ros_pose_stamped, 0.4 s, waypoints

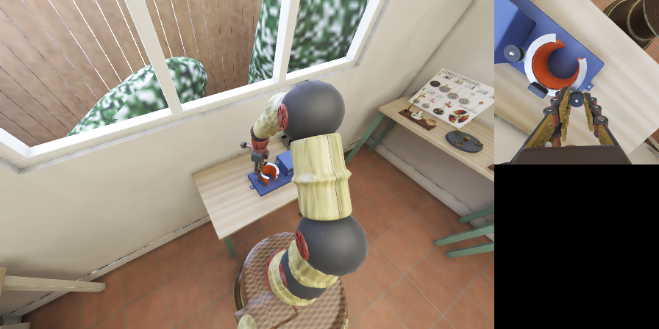R 523 -96 145, 0 -1 -100, -73 68 -1, 23. Camera 45 161 920, 55 -23 -80, -38 -93 0
pose: {position: {x: 0.5234, y: -0.0958, z: 0.1452}, orientation: {x: -0.398, y: 0.917, z: -0.003, w: 0.000}}
gripper: {position: 0.0233}

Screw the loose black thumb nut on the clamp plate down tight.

pose: {position: {x: 0.5240, y: -0.0957, z: 0.1458}, orientation: {x: -0.045, y: 0.999, z: 0.000, w: 0.004}}
gripper: {position: 0.0388}
